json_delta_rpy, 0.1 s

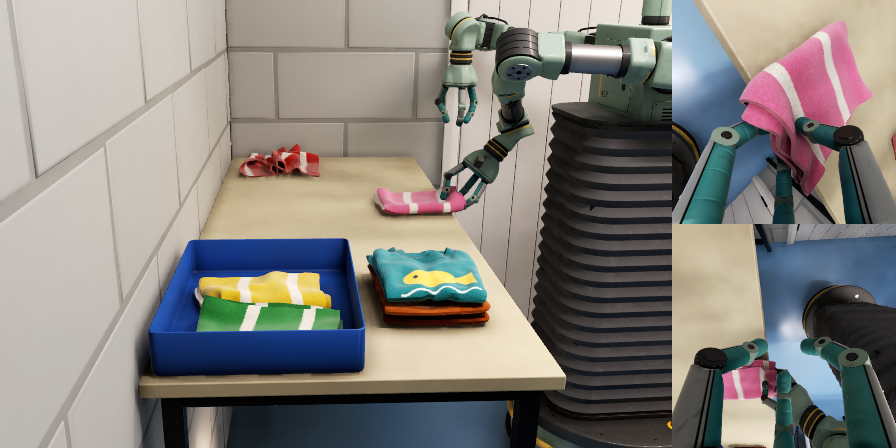R 426 -231 189, 0 0 -100, -82 57 0, 44, tips 0 -30 147, 26 15 147, -26 15 146. L 481 -26 16, 63 2 -78, 78 1 63, 28, tips 0 23 147, 18 -11 147, -19 -11 147. Base. Camera 922 1620 506, -8 -95 -31, -100 9 1

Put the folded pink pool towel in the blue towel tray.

{"left": {"position": {"x": -0.2, "y": -0.4, "z": 0.2}, "grip": 0.05, "thumb": {"thumb_x": 0.0, "thumb_y": -1.0, "thumb_z": 0.3}, "index": {"index_x": -1.0, "index_y": 0.3, "index_z": 0.3}}}
